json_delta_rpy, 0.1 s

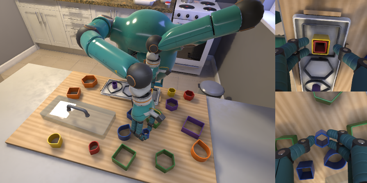R 595 112 938, 9 17 -98, 87 -49 -1, 20, tips 0 -18 144, 12 19 146, -12 18 146. L 343 82 919, -1 0 -100, 100 0 -1, 46, tips 0 32 145, 12 -31 147, -12 -31 146. Base. Camera 906 135 1424, -72 -14 -68, -23 97 4

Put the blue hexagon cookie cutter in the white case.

{"right": {"position": {"x": -20.1, "y": -9.4, "z": 5.0}, "grip": 0.04}, "left": {"position": {"x": -2.7, "y": 6.8, "z": 8.9}, "rotation": {"roll": 0.9, "pitch": 0.0, "yaw": 0.9}, "grip": 0.37, "thumb": {"thumb_x": 0.0, "thumb_y": 0.9, "thumb_z": 0.0}, "index": {"index_x": 0.0, "index_y": -1.8, "index_z": 0.0}, "middle": {"middle_x": 0.0, "middle_y": -1.4, "middle_z": 0.0}}}
